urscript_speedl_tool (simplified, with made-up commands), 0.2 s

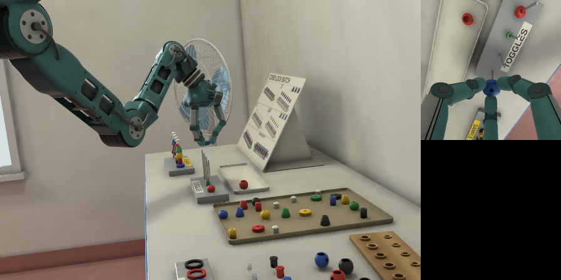R -36 248 1363, 0 100 0, -100 0 0, 20, tips 0 -17 152, 16 9 152, -17 10 152. Base. Camera 1163, -2 18 98, 100 9 0

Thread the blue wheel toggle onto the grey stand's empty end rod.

speedl(in_tool([-0.052, 0.044, -0.001, 0.01, 0.03, -0.14]), a=5)
rq_move(246)
set_thumb([0.000, 0.000, 0.000])
set_index([0.000, 0.000, 0.000])
set_middle([0.000, 0.000, 0.000])
set_base([0.000, 0.000, 0.00])
